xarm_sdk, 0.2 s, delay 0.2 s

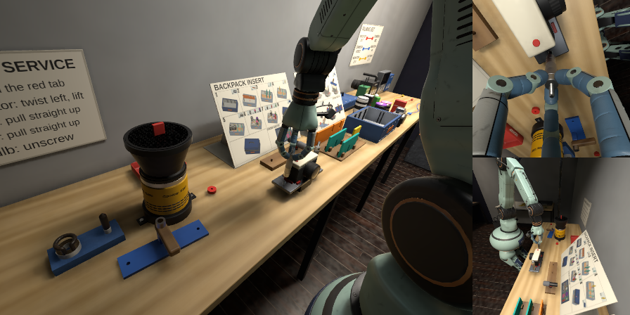R 302 -208 966, 0 0 -100, -56 83 0, 10, tips 0 -13 145, 11 7 146, -11 7 146. Base. Camera 35 284 1278, 59 -60 -53, -68 -73 7
arm.set_servo_cartesian([302.5, -208.0, 966.0, -179.9, 0.0, -145.9])
arm.set_gripper_position(59)
arm.move_thumb(0.0, -12.8, 145.3)
arm.move_index(11.3, 6.7, 145.8)
arm.move_middle(-11.2, 6.5, 145.6)
base.move(0.0, 0.0, 0.0)

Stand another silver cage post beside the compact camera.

arm.set_servo_cartesian([302.9, -207.9, 953.2, -179.9, 0.0, -146.0])
arm.set_gripper_position(131)
arm.move_thumb(0.0, 11.3, 129.7)
arm.move_index(-19.8, -12.1, 118.8)
arm.move_middle(19.6, -10.8, 119.6)
